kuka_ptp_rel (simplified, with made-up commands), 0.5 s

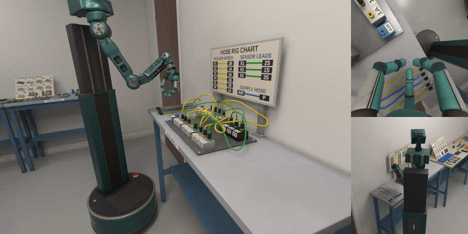R joints -50 20 108 -41 -109 -155, 380 218 1027, -5 -30 -95, -100 3 4, 18, tips 0 -17 153, 15 9 152, -15 9 152. Torso joints 789. Base. Camera 1156 -603 1230, -63 71 -30, 76 65 -6

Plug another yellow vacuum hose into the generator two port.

PTP_REL {A1 -8.49, A2 4.87, A3 -23.55, A4 2.80, A5 -0.17, A6 7.20}
GRIP(17.5)
